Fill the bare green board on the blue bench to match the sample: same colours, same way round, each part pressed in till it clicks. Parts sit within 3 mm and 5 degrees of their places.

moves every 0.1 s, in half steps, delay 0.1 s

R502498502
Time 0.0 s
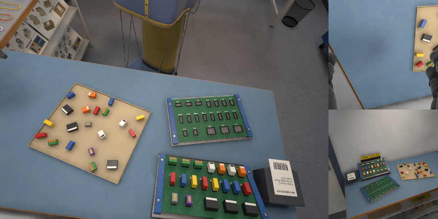C564 R371595343501600501588500453152t500408677i515590678m485590678e345489448

B500500504
R504496500 B500500514
B500500526
B500500539
B500500550
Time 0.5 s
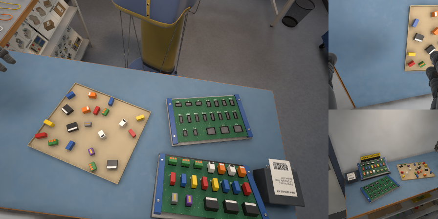C564 R381595335501600501591499458152t500408677i515590678m485590678e348489441

B500500559
B500500566
B500500571
B500500573
B500500572
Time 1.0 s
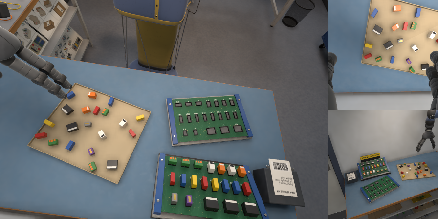C564 R429595309500600501599500485152t500408677i515590678m485590678e370489400

B500500569
B500500563
B500500554
B500500544
B500500533
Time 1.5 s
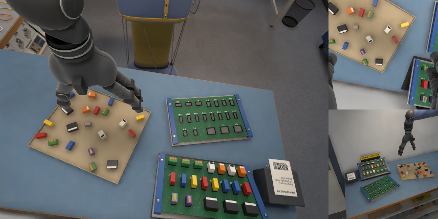C564 R470595299500600501600500506152t500408677i515590678m485590678e391489378

B500500520
hold
hold
R500498502500502500500t500501500i500499500m500499500 B500500500
R502498500500506500500t500510500i500490500m500490500
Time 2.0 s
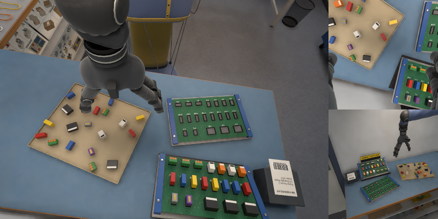C564 R480595298500600501599500511152t500408677i515590678m485590678e399489371

R502498496500510500500t500512500i500488500m500488500
R497496494500514500500t500511499i500489499m500489499
R495496492500518500500t500508499i500490499m500490499
R495498492500522500500t500507500i500489500m500489500
R495498490498522500500t500506500i500488500m500488500
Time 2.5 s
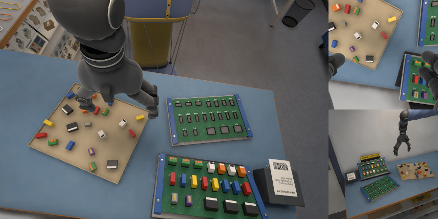C564 R479595296500600501600500495125t500425677i515572678m485572678e399490370

R495498488498522500500t500506500i500488500m500488500
R495498490500522500500t500507500i500488500m500488500
R493498491500524500500t500508500i500488500m500488500e503506494
R493496491500524502500t500508500i500488500m500488500e503506494
R495496490500522500500t500509500i500488500m500488500e503508492
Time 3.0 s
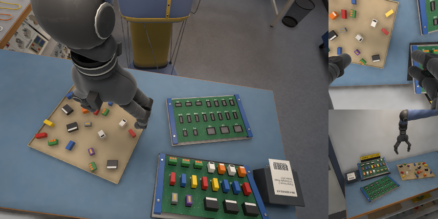C564 R477595292500600501596500473095t500435677i515553678m485553678e399492368

R495498488498522500500t500509500i500488500m500488500e508498499
R493496489498522500500t500510500i500488500m500488500e513488505
R495494490500522500500t500510500i500488500m500488500e510494501
R495496492500522500500t500510500i500488500m500488500
R495500490498524500500t500512500i500495500m500495500
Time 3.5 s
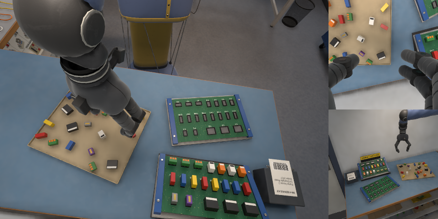C564 R475595289500600501589500455066t500449677i515537678m485537678e400490369

R495498488498524500500t500512500i500495500m500495500
R495496490500522500500t500512500i500497500m500497500
R495496490500522500500t500504500i500499500m500499500
R495498490500522500500t500505499i500494499m500494499
R495498490500522500500t500504500i500499500m500499500
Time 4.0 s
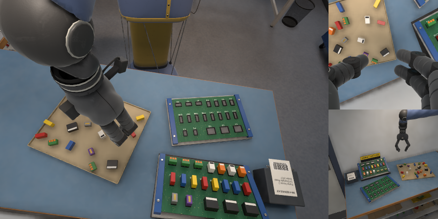C564 R472595285501600501575500434045t500463677i515531678m485531678e399493367

R495498490500522502500t500505499i500497499m500497499e505506493
R495498490498522502500t500511498i500493499m500493499e505506493
R495502490498524500500t500501500i500500501m500500501e501514490
R493512491500524500500t500499501i500503501m500503501
R493524489500522500500t500497501
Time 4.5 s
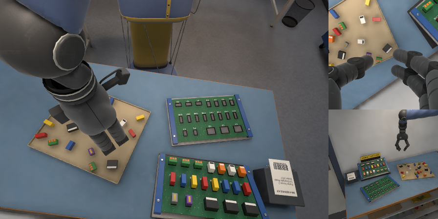C564 R471596282500600500560500420033t500471676i515526678m485526678e400495366

R495536488500522500500
R495548490500522500500
R495554490498522500500e492536479
R495560490498522500500
R495564492498522500500
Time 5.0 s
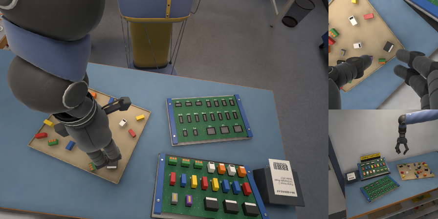C564 R468611278500600500540500408039t500469676i515530678m485530678e398504360

R495572490500524500500
R495572488500524500500e493550475
R495570490498522500500e494546479
R493566493498522500500e492548479
R493562491498522498500e494548479
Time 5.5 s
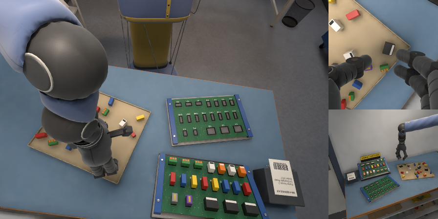C564 R466631275500600501518501402039t500469676i515530678m485530678e396517354

R495556490498522498500e492556477
R495550492500520500500e492556479
R495540492500516500500
R500526496498510500500
R500516500498506500500
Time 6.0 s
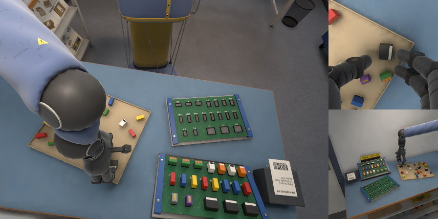C564 R464644272500600501502501400039t500469676i515530678m485530678e394527350

hold
R500498502
hold
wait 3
R502494504
hold
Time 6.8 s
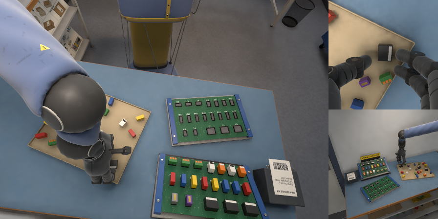C564 R464646272500600500500500400039t500469676i515530678m485530678e393529349

R502496504
hold
hold
R504508498
R505522493
R506534495
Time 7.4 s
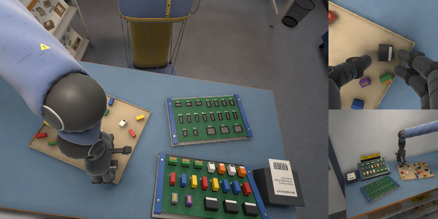C564 R465646272500600500500500400039t500469676i515530678m485530678e394529349

R504536500t500502500i500497500m500497500
R502528502t500503499i500497499m500497499
R502518502t500502500i500498500m500498500e507512493
Rt500503499i500497499m500497499
Rt500500501i500499500m500499500
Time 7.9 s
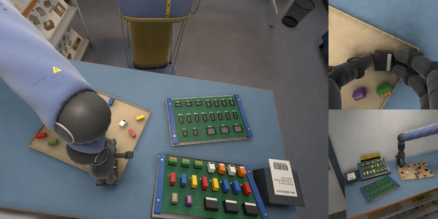C564 R465655271500600500500500400034t500471676i515528678m485528678e395534347

Rt500502500i500498500m500498500
Rt500501501i500498501m500498501
Rt500510500i500491500m500491500
Rt500506499i500495499m500495499
Rt500514495i500490496m500490496
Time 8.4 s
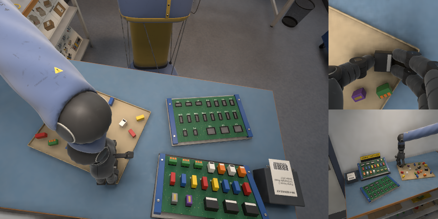C564 R465655271500600500500500400026t500475677i515523679m485524679e395534347

Rt500521491i500485494m500484494
Rm500485494
Rt500520492i500483495m500483495
R502492502
R502480502
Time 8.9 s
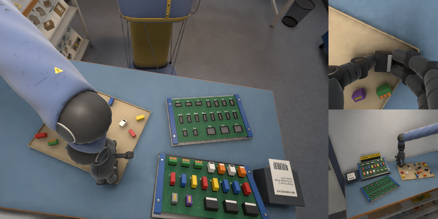C564 R465655270500600500500500400024t500476676i515523678m485523678e395533347

R500466504
R500462504
R502464502
R502472502
hold
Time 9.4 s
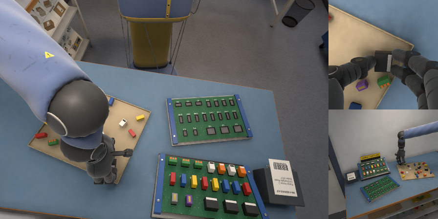C564 R465647270500600500500500400024t500476676i515523678m485523678e394530348

hold
hold
hold
R511490507500492502500
R522482514500482502500
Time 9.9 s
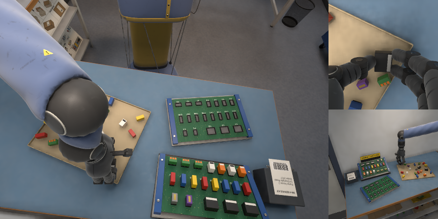C564 R465647271500600500501500400024t500476676i515523678m485523678e395530349

R539472522500468500500e522478502
R551466531500452500500e528468503
R566458537500438500500e538464502
R581456542500428500500e547460503
R585458541500424500500e553460505
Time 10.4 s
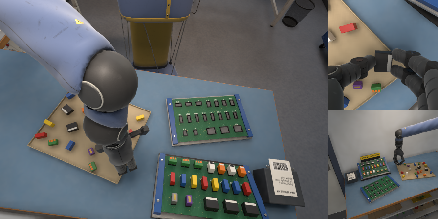C564 R479638278500600500544500410024t500476676i515523678m485523678e401521350

R587460543500424500500e557460504
R589466543500424500500e559464504
R589472541500424500500e562470502
R591482539500424500500e566476501
R590488537500424500500e570478501
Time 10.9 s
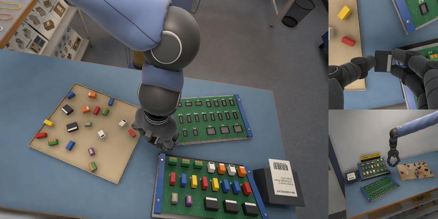C564 R504630289500600499593500464024t500476676i515523678m485523678e417509352

R592494535502424500500e574482500
R594496530502424500500e579486502
R595500528500424498500e581488504
R595502524500424498500e583490505
R595504522500424500500e589494507
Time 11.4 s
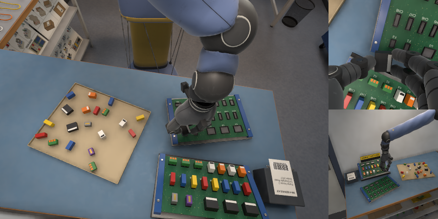C564 R532630297501600501590499544024t500476676i515523678m485523678e444502353

R597512520500422500500e593500508
R596520518500424498500e595506508
R596524516500424498500e596510510
R594526514500424498500e589530501
R592528513498426500500e582540497
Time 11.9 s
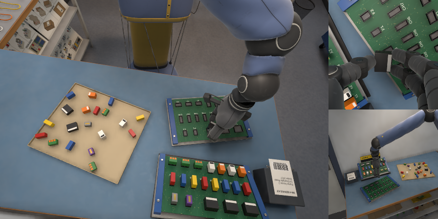C564 R559636302500600502536498593024t500476676i515523678m485523678e471503356

R582528512498434498500e570546493
R567524509500446498500e553548488
R545518507500464500500e537542490
R529510505498478500500e523530494
R513504505498490498500
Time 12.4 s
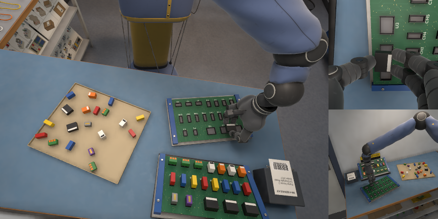C564 R575642303500600502492498600024t500476676i515523678m485523678e484513355

hold
hold
hold
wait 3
R500498500
hold
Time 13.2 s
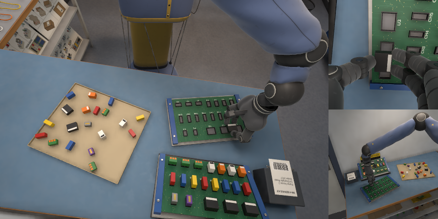C564 R575643303501600502491498600024t500476676i515523678m485523678e484513354

R500498502
hold
hold
R498502504
R497508506
R495512509500498500500
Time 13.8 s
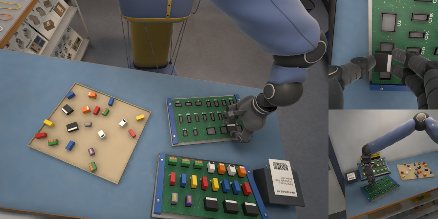C564 R575643303501600502491498600024t500476676i515523678m485523678e484513354

R491514511502498500500
R493514509
R494510505
R498504504
R500498504
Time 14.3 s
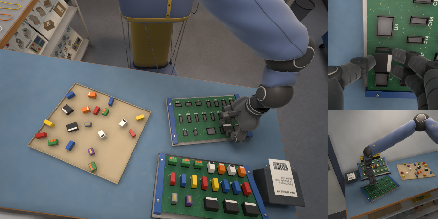C564 R573647305501600503490497599024t500476676i515523678m485523678e482515353

hold
hold
R500502502
R500506500
R502506500
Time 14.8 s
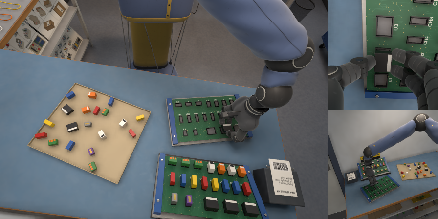C564 R573648305501600503490497599024t500476676i515523678m485523678e482515352

R502506502
R500510504
R500516502
R500520502
R500520502
